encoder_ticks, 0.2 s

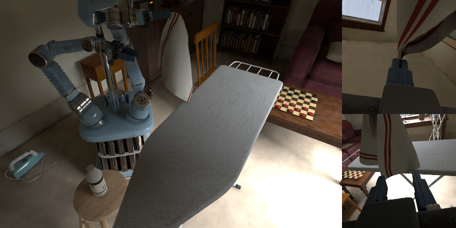R joints -43 -6 27 104 -20 21 15, 252 173 1062, 43 89 -17, 90 -44 0, 45. L joints 72 -35 67 64 -72 78 -119, 312 326 1259, 21 97 9, -96 23 -14, 2. Torso joints 244. Camera 1224 158 1521, -74 15 -65, 20 98 0
1561,1983,2360,3232,1824,2283,2224,45,2862,1649,2811,2773,1225,2940,694,2,244

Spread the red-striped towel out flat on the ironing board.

1561,1983,2361,3231,1823,2284,2224,45,2862,1649,2811,2773,1225,2939,693,0,244
